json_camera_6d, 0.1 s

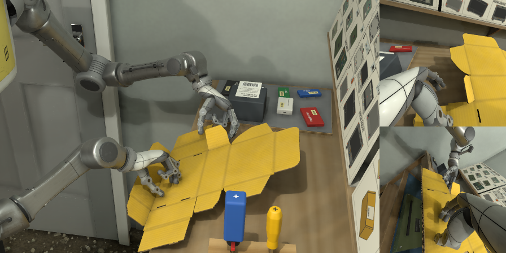R -63 160 1374, 46 79 40, 64 -61 47, 36, tips 14 24 134, 26 76 136, 7 77 136, -10 43 71. L 78 19 1533, -18 97 -15, -98 -19 -7, 70, tips 12 -8 134, 26 -94 135, 7 -94 135, -11 -43 71. Base. Camera 880, -1 -85 -53
{"right": {"position": [-0.063, 0.160, 1.374], "rotation": [-0.615, -0.043, 0.787, 0.641, -0.608, 0.468], "gripper": 0.036, "thumb": [0.014, 0.024, 0.134], "index": [0.026, 0.076, 0.136], "middle": [0.007, 0.077, 0.136], "ring": [-0.010, 0.043, 0.071]}, "left": {"position": [0.078, 0.019, 1.533], "rotation": [0.095, -0.138, -0.986, -0.980, -0.188, -0.068], "gripper": 0.070, "thumb": [0.012, -0.008, 0.134], "index": [0.026, -0.094, 0.135], "middle": [0.007, -0.094, 0.135], "ring": [-0.011, -0.043, 0.071]}, "base": [0.000, 0.000, 0.000]}

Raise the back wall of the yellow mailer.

{"right": {"position": [-0.061, 0.166, 1.376], "rotation": [-0.616, -0.045, 0.787, 0.642, -0.607, 0.468], "gripper": 0.033, "thumb": [0.015, 0.028, 0.134], "index": [0.026, 0.077, 0.136], "middle": [0.007, 0.080, 0.136], "ring": [-0.010, 0.043, 0.071]}, "left": {"position": [0.079, 0.021, 1.532], "rotation": [0.096, -0.137, -0.986, -0.980, -0.189, -0.069], "gripper": 0.070, "thumb": [0.012, -0.008, 0.134], "index": [0.026, -0.093, 0.136], "middle": [0.007, -0.094, 0.135], "ring": [-0.011, -0.043, 0.071]}, "base": [0.000, 0.000, 0.000]}
